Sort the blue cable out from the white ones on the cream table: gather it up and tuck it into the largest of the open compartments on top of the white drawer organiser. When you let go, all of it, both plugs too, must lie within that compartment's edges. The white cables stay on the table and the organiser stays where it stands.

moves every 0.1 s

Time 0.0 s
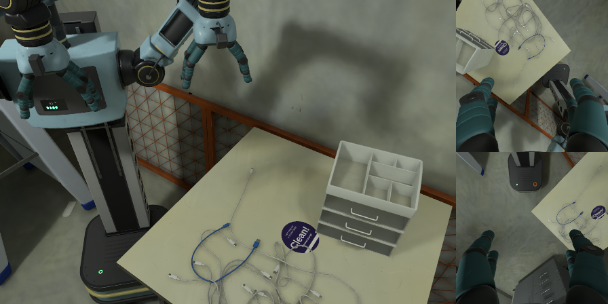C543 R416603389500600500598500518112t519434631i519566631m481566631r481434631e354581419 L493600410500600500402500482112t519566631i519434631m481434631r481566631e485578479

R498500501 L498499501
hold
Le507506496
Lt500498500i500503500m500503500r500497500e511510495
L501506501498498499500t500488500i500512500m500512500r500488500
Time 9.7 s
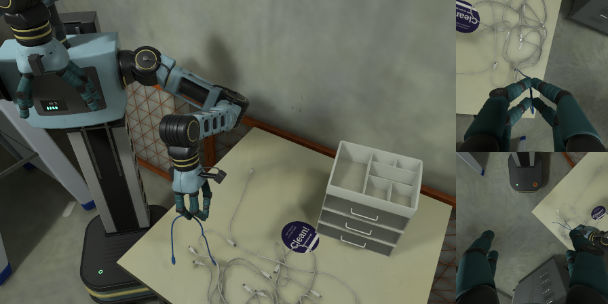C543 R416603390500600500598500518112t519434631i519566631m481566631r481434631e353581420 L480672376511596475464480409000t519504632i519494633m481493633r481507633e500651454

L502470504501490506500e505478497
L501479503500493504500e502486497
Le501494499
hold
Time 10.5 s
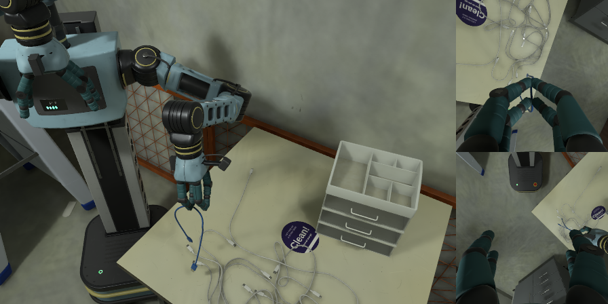C543 R416603390500600500598500518112t519434631i519566631m481566631r481434631e353581419 L481665376509597476473479406000t519504632i519494633m481493633r481507633e502645454

L498499500
hold
hold
L498499501
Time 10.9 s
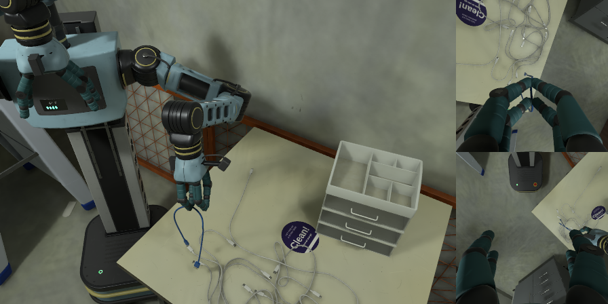C543 R416603390500600500598500518112t519434631i519566631m481566631r481434631e353581419 L481665376509597476473479406000t519504632i519494633m481493633r481507633e502645453

hold
hold
hold
hold
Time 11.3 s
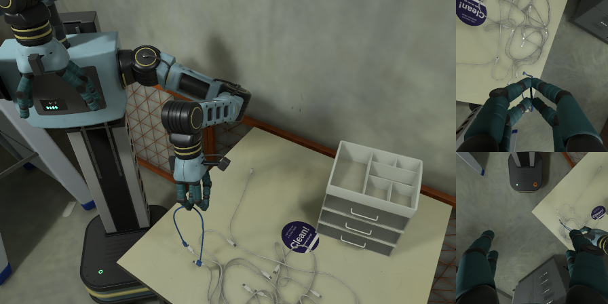C543 R416603390500600500598500518112t519434631i519566631m481566631r481434631e353581419 L481665376509597476473479406000t519504632i519494633m481493633r481507633e502645453

hold
hold
hold
hold
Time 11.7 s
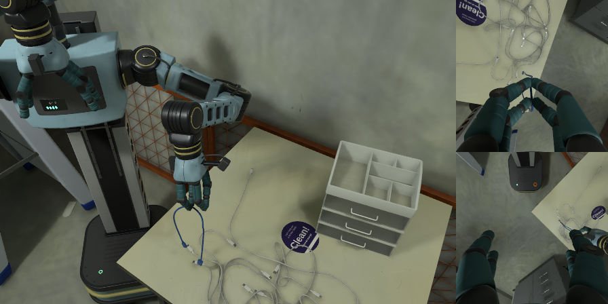C543 R416603390500600500598500518112t519434631i519566631m481566631r481434631e353581419 L481665376509597476473479406000t519504632i519494633m481493633r481507633e502645453

hold
hold
hold
hold
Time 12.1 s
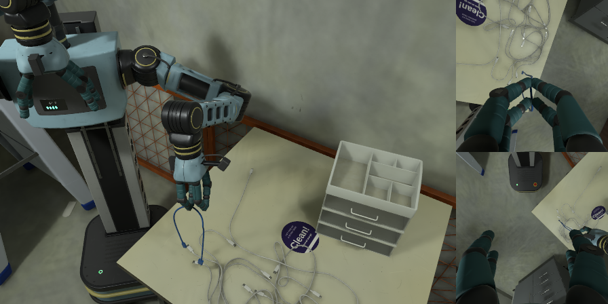C543 R416603390500600500598500518112t519434631i519566631m481566631r481434631e353581419 L481665376509597476473479406000t519504632i519494633m481493633r481507633e502645453

hold
hold
hold
hold
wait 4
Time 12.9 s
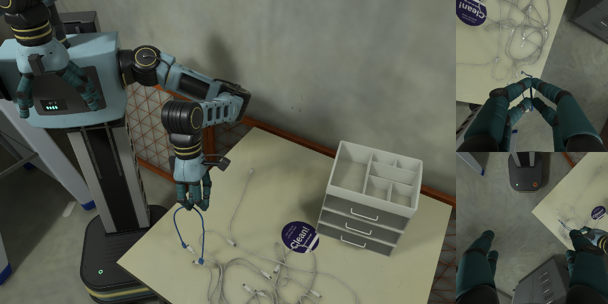C543 R416603390500600500598500518112t519434631i519566631m481566631r481434631e353581419 L481665376509597476473479406000t519504632i519494633m481493633r481507633e502645453

hold
hold
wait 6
L502495503500497501500
L506490505501494501500e503491502
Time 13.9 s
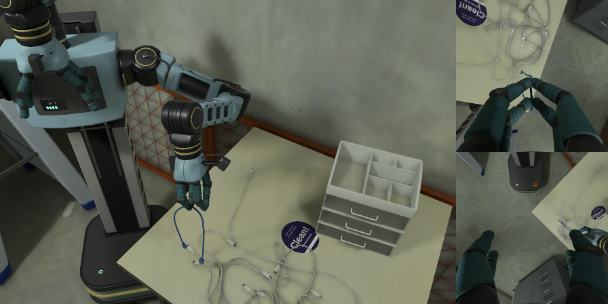C543 R416603390500600500598500518112t519434631i519566631m481566631r481434631e353581419 L481665376509597476473479406000t519504632i519494633m481493633r481507633e502645453

L512484508501490502500e505486505
L516479511501486502500e506480506
L522473514501482503500e507479510
L527467516501478504500e507475511
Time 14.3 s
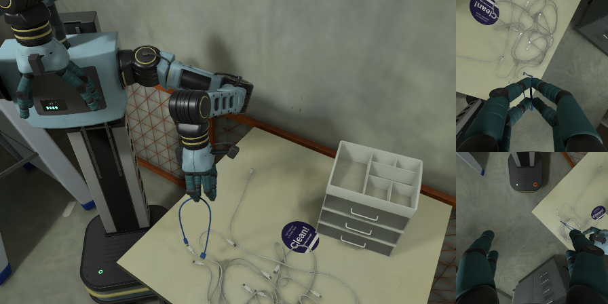C543 R416603390500600500598500518112t519434631i519566631m481566631r481434631e353581419 L487658379510597478488479403000t519504632i519494633m481493633r481507633e504639456

L531462518501474505500e507472512
Re503502500 L534459520502472505500e505472511
L536458522502470505500e503475510
L538458522502469505500e501471509
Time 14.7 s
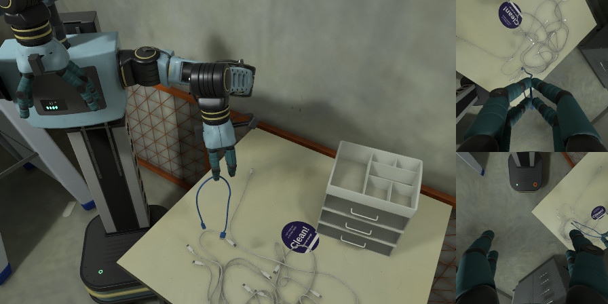C543 R416603390500600500598500518112t519434631i519566631m481566631r481434631e353581419 L498645386510598483521481404000t519504632i519494633m481493633r481507633e506630460

L538459522502468505500e501467514
L539460523501467505500e499460515
L540461524500465504500e498462516
L541463524500464504500e495463516
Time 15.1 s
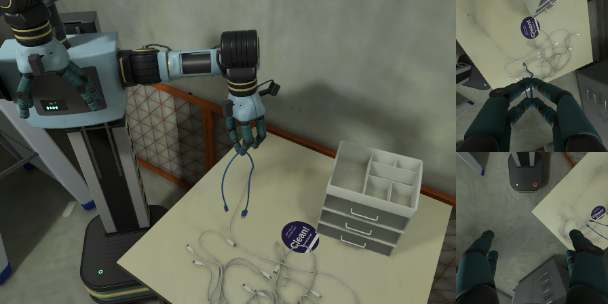C543 R416603390500600500598500518112t519434631i519566631m481566631r481434631e353581419 L512632393509599488557486419000t519504632i519494633m481493633r481507633e506617465

L541465524500464503500e493464513
L541468524500463503500e491466510
L541470524500463502500e489468506
L540472524499463502500e489472501
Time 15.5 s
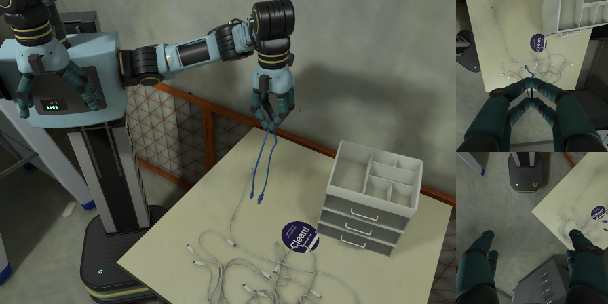C543 R416603390500600500598500518112t519434631i519566631m481566631r481434631e353581419 L526621401507599492587490451000t519504632i519494633m481493633r481507633e503606469

L540474523497464501500e490479500
L539477522495464498500
L538481521494464497500
L537484520493464496500
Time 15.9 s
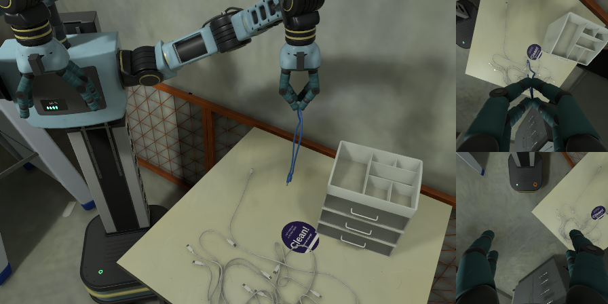C543 R416603390500600500598500518112t519434631i519566631m481566631r481434631e353581419 L541613409510599491599490493000t519504632i519494633m481493633r481507633e501600469

L537486519493465496500
L538487519493465495500
L538489518492465495500
L537492517491465494500
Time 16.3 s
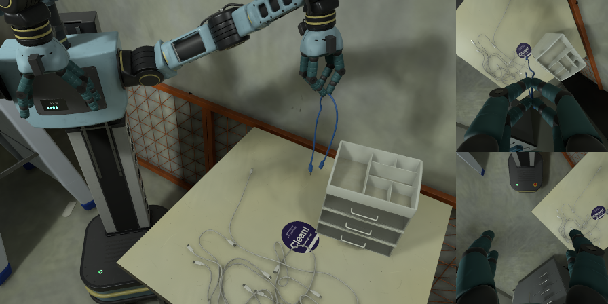C543 R416603390500600500598500518112t519434631i519566631m481566631r481434631e353581419 L554609416518598488593488535000t519504632i519494633m481493633r481507633e499598468

L537494516488466493500
L537496516487467492500
L536497515485468491500e508512509
L535499514485470491500
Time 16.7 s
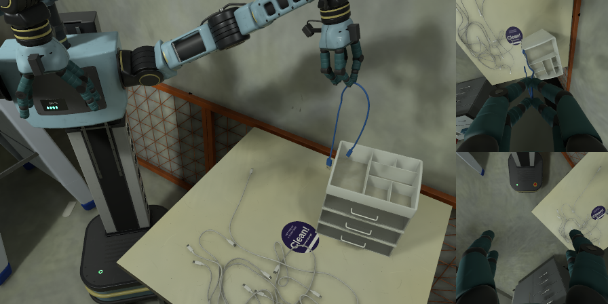C543 R416603390500600500598500518112t519434631i519566631m481566631r481434631e353581419 L568608421530594483571490570000t519504632i519494633m481493633r481507633e500599469

L533500512486472491500
L529500511488475492500
L524499509490479493500
L519499507492483494500
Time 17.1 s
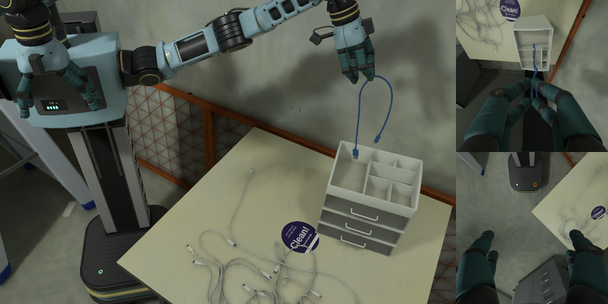C543 R416603390500600500598500518112t519434631i519566631m481566631r481434631e353581419 L579608426544588481545497589000t519504632i519494633m481493633r481507633e502602472

L514499505494487495500
L509499504496490496500
L504499503
L501499502
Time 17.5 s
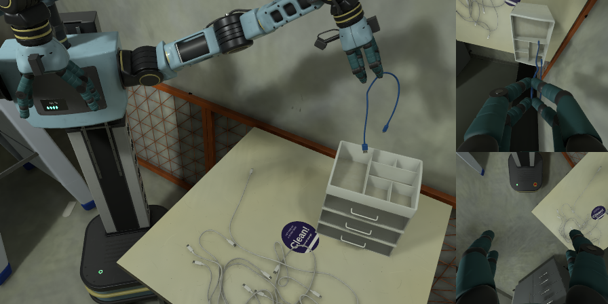C543 R416603390500600500598500518112t519434631i519566631m481566631r481434631e353581419 L584608427550585482533501594000t519504632i519494633m481493633r481507633e502603472

hold
hold
hold
hold
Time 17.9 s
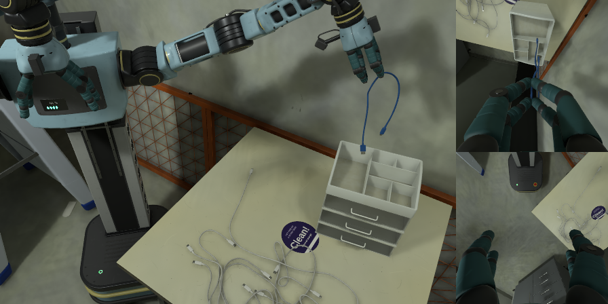C543 R416603390500600500598500518112t519434631i519566631m481566631r481434631e353581419 L584608427550585482532500595000t519504632i519494633m481493633r481507633e502603472

hold
L497499501
hold
hold
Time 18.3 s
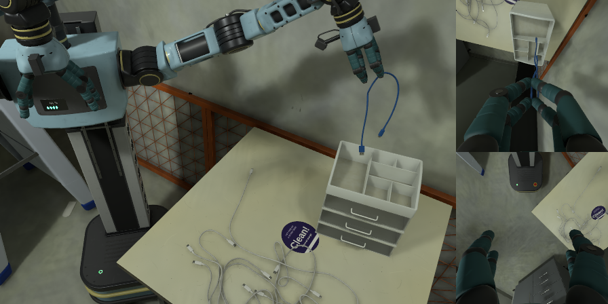C543 R416603390500600500598500518112t519434631i519566631m481566631r481434631e353581419 L584608427550585482532500595000t519504632i519494633m481493633r481507633e503603473

hold
hold
hold
hold
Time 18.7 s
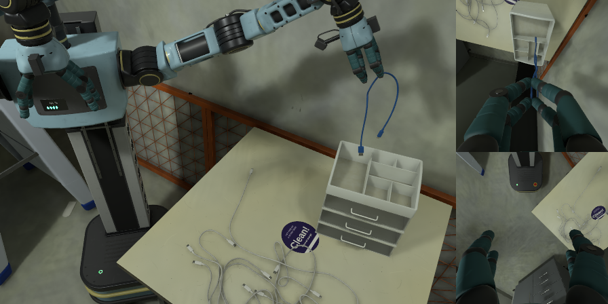C543 R416603390500600500598500518112t519434631i519566631m481566631r481434631e353581419 L584608427550585482532500595000t519504632i519494633m481493633r481507633e503603473

hold
hold
hold
hold
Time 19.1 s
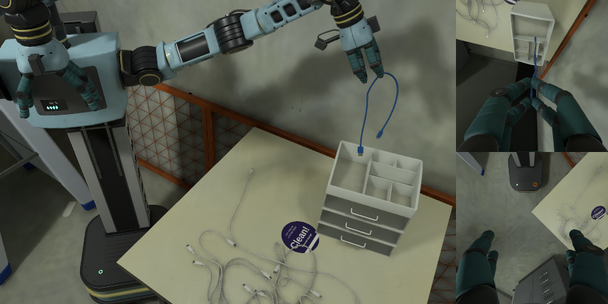C543 R416603390500600500598500518112t519434631i519566631m481566631r481434631e353581419 L584608427550585482532500595000t519504632i519494633m481493633r481507633e503603473

hold
hold
hold
hold
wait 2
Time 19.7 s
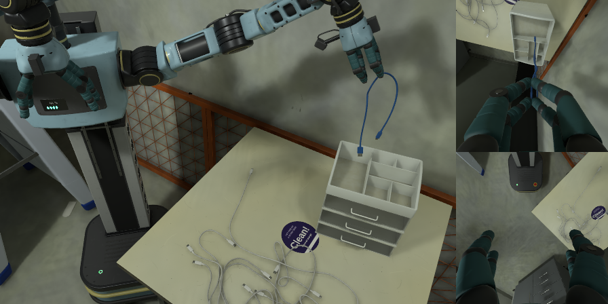C543 R416603390500600500598500518112t519434631i519566631m481566631r481434631e353581419 L584608427550585482532500595000t519504632i519494633m481493633r481507633e503603473

hold
hold
hold
hold
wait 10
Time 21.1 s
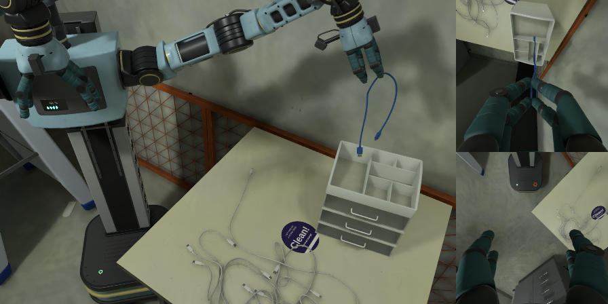C543 R416603390500600500598500518112t519434631i519566631m481566631r481434631e353581419 L584608427550585482532500595000t519504632i519494633m481493633r481507633e503603473

hold
hold
hold
hold
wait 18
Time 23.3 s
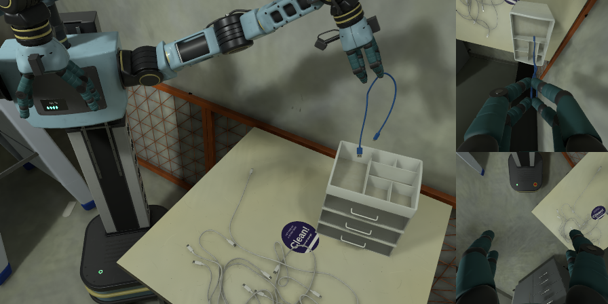C543 R416603390500600500598500518112t519434631i519566631m481566631r481434631e353581419 L584608427550585482532500595000t519504632i519494633m481493633r481507633e503603473

hold
hold
hold
hold
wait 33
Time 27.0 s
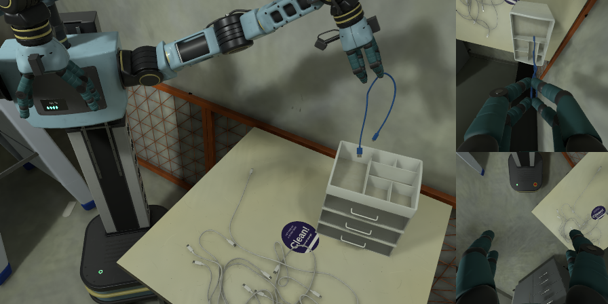C543 R416603390500600500598500518112t519434631i519566631m481566631r481434631e353581419 L584608427550585482532500595000t519504632i519494633m481493633r481507633e503603473

hold
hold
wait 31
L497507502500500502500
L497516502501500504500
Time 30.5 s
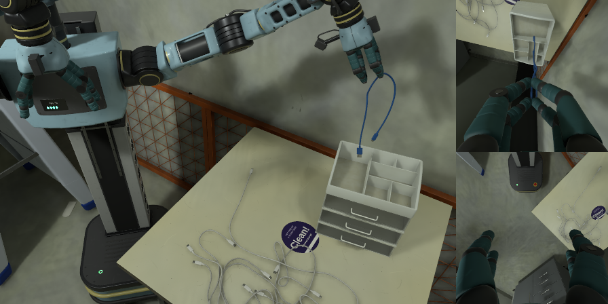C543 R416603390500600500598500518112t519434631i519566631m481566631r481434631e353581419 L584608427550585482532501595000t519504632i519494633m481493633r481507633e503603473

L497525502502500506500
L497530503502500508500
L496532503502500509500
L496532504503500509500
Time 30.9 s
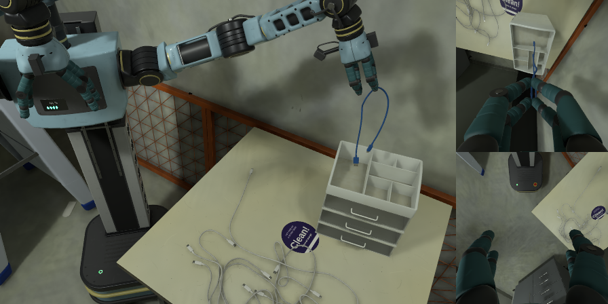C543 R416603390500600500598500518112t519434631i519566631m481566631r481434631e353581419 L583618427543589484532501595000t519504632i519494633m481493633r481507633e504607473

L497531506504502508500
L498531509504503507500
L499531511504505506500
L500530513505507506500
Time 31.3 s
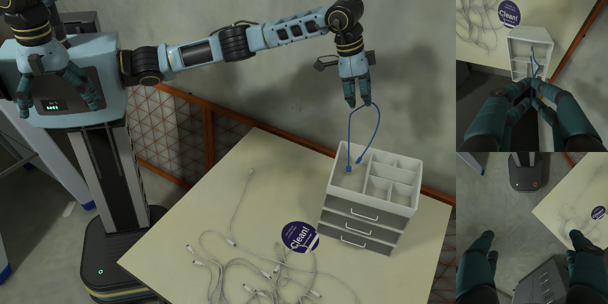C543 R416603390500600500598500518112t519434631i519566631m481566631r481434631e353581419 L583629429534593487535500594000t519504632i519494633m481493633r481507633e506611474

L502529512506508505500
L503526510506509504500
L502520506505512502500
L501513504505515500500
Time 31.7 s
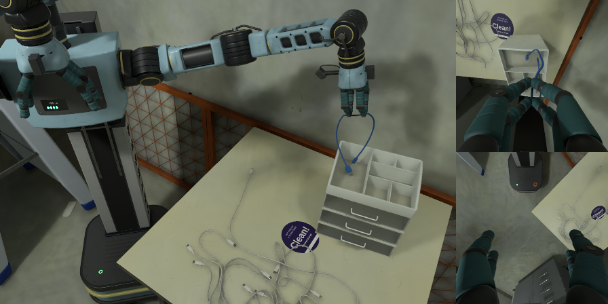C543 R416603390500600500598500518112t519434631i519566631m481566631r481434631e353581419 L584639432528596491545496589000t519504632i519494633m481493633r481507633e506614473

L500509502506519498500
L500507502506521497500
L500508501506522496500
L501508500506522496500
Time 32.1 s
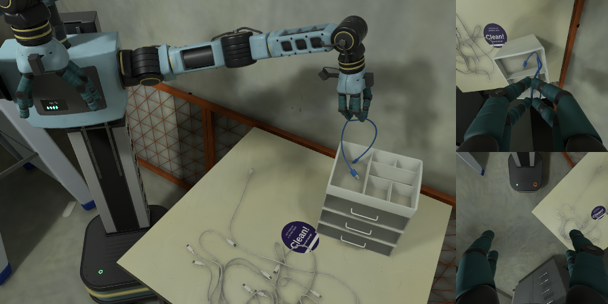C543 R416603390500600500598500518112t519434631i519566631m481566631r481434631e353581419 L585642433528595491565488575000t519504632i519494633m481494633r481507633e507615474

L501508500506522496500
L501508499507522497500
L501507499507522497500
L502507499506523497500
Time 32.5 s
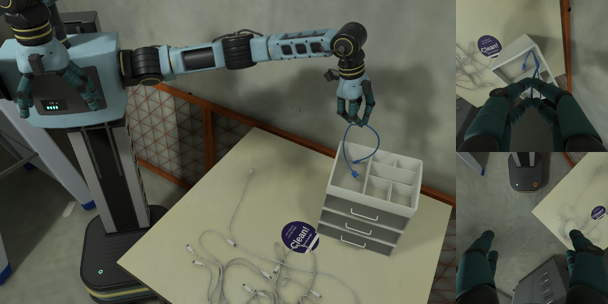C543 R416603390500600500598500518112t519434631i519566631m481566631r481434631e353581419 L586646432529595491581480555000t519504632i519494633m481494633r481507633e507617475

L502507499506523496500
L501508499506522496500
L501508499506522496500
L501508499506522497500
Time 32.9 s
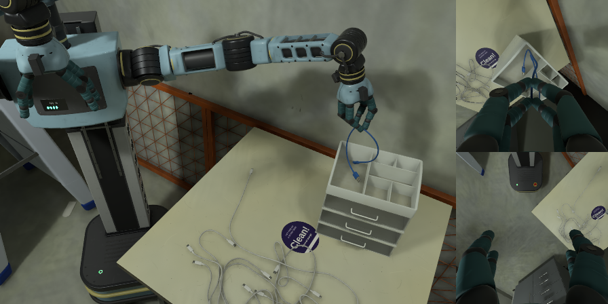C543 R416603390500600500598500518112t519434631i519566631m481566631r481434631e353581419 L588649431531595490592473529000t519504632i519494633m481494633r481507633e507618475

L501508499506522497500
L501508499506522497500
L501508500506522496500
L501508500506523496500
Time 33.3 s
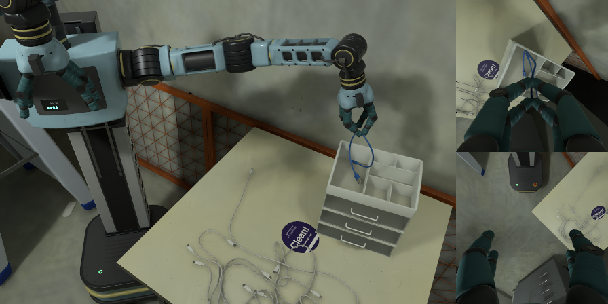C543 R416603390500600500598500518112t519434631i519566631m481566631r481434631e353581419 L589652430531594489595469502000t519504632i519494633m481494632r481507633e507619475

L500508499507523496500
L500510499507522497500
L500511499507521497500
L500512499507522497500
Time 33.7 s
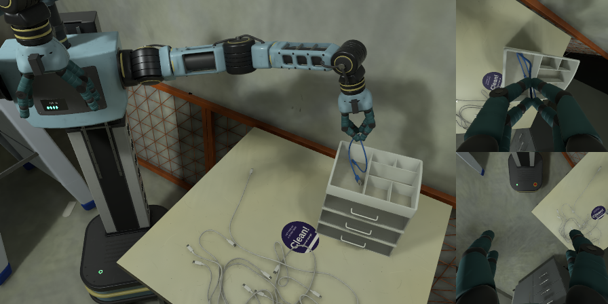C543 R416603390500600500598500518112t519434631i519566631m481566631r481434631e353581419 L590655430532594488591466474000t519504632i519494633m481494632r481507633e508620475

L500512499507522497500
L500512499507522497500
L500512499507522497500
L499512499507522497500
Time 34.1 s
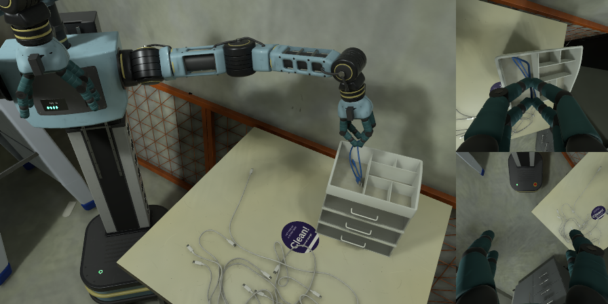C543 R416603390500600500598500518112t519434631i519566631m481566631r481434631e353581419 L590660429532594488579467449000t519504632i519494633m481494633r481506633e508622474

L499512499507522497500
L499511499507522497500
L499511500507522497500
L499510500507522497500
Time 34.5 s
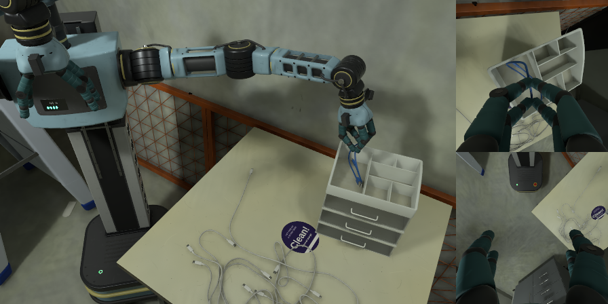C543 R416603390500600500598500518112t519434631i519566631m481566631r481434631e353581419 L591665428532594488562470427000t519504632i519494633m481494632r481506633e508623474

L499511500507522497500
L500511499507522496500
L500512499507522496500
L499512498507522496500
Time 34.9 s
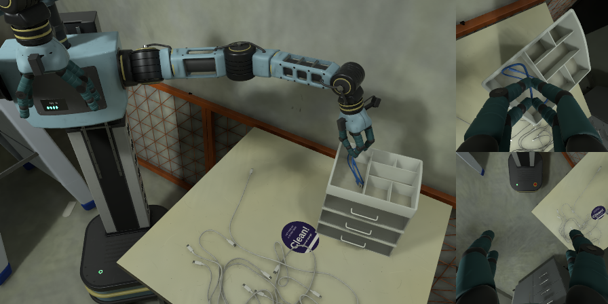C543 R416603390500600500598500518112t519434631i519566631m481566631r481434631e353581419 L591669427532594488539475411000t519504632i519494633m481494632r481506633e508624474

L499511499507521496500
L499510499507521496500
L499510499507522496500
L499510499507522496500
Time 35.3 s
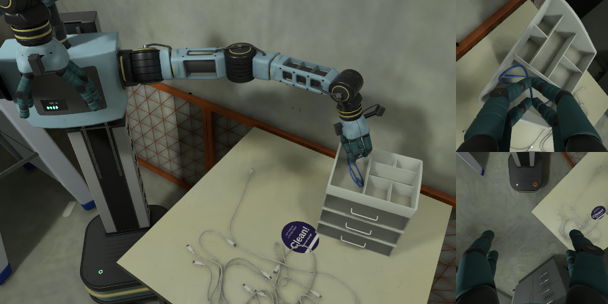C543 R416603390500600500598500518112t519434631i519566631m481566631r481434631e353581419 L592673426533594488514483402000t519504632i519494633m481494632r481506633e508625474

L499511500507522496500
L499512500508522496500
L498513500508522497500
L497513500508521497500
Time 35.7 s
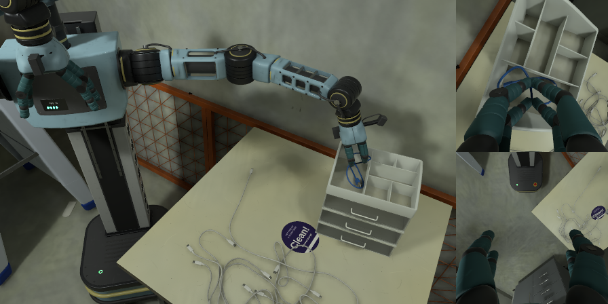C543 R416603390500600500598500518112t519434631i519566631m481566631r481434631e353581419 L592678426534593488487492401000t519504632i519494633m481494632r481506633e508626474

L497513500507521497500
L497512501507519497500
L497510501506516498500
L498506501504512498500
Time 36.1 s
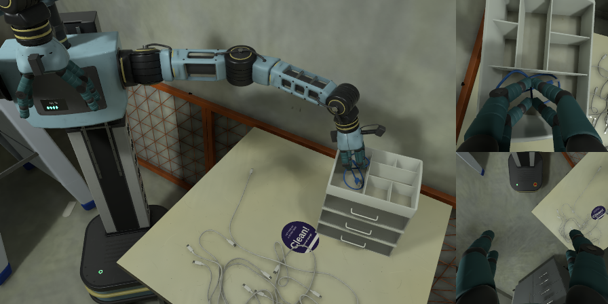C543 R416603390500600500598500518112t519434631i519566631m481566631r481434631e353581419 L592682426534593488464501407000t519504632i519494633m481494632r481506633e508628474

L498503501
hold
hold
hold
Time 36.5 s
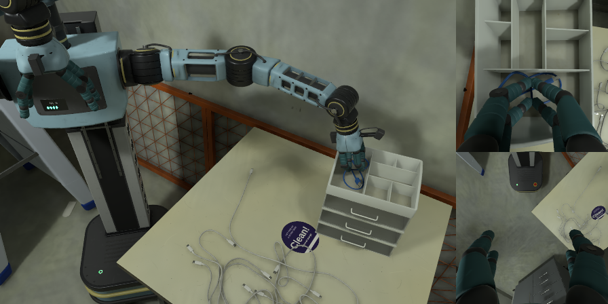C543 R416603390500600500598500518112t519434631i519566631m481566631r481434631e353581419 L592683426534593488459503409000t519504632i519494633m481494632r481506633e508628474

hold
hold
hold
hold
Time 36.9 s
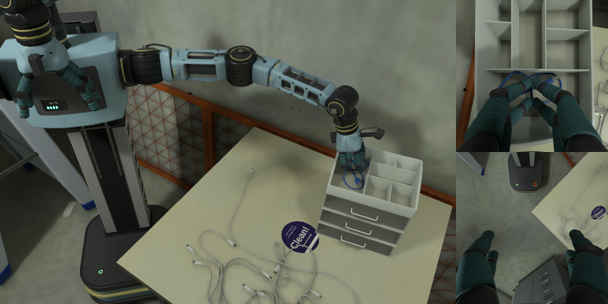C543 R416603390500600500598500518112t519434631i519566631m481566631r481434631e353581419 L592683426534593488459503409000t519504632i519494633m481494632r481506633e508628474

hold
hold
hold
hold
